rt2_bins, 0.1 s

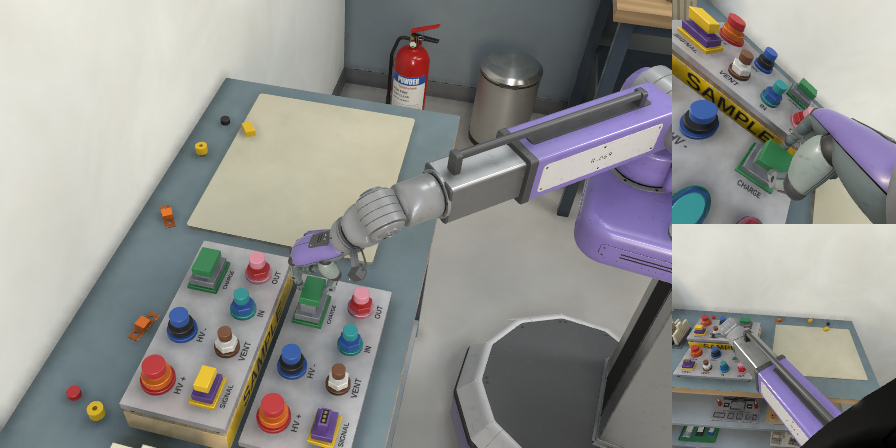R 560 483 95, 0 0 -100, 99 14 0, 13, tips 15 22 122, 15 67 122, 7 33 70, -8 29 64, -17 31 57. Base. Camera 230 1204 1086, 25 -64 -72, -93 -38 1

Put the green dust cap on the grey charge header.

0 128 128 128 129 128 127 255 128 128 128 128 128 128 128 128 128 128 128 128 128 128 128 128 128 128
